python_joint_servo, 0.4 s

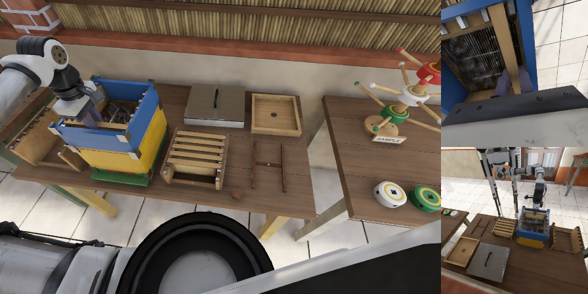R joints -73 97 86 93 83 94 92, 725 242 262, 0 1 -100, -93 38 0, 19. Torso joints 669. Base. Head -15 54. Camera 240 -19 710, 56 -15 -81, -26 -97 0
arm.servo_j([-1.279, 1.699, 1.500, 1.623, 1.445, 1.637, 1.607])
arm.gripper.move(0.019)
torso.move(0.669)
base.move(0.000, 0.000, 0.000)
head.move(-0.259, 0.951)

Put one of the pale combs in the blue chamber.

arm.servo_j([-1.278, 1.699, 1.500, 1.621, 1.445, 1.634, 1.608])
arm.gripper.move(0.034)
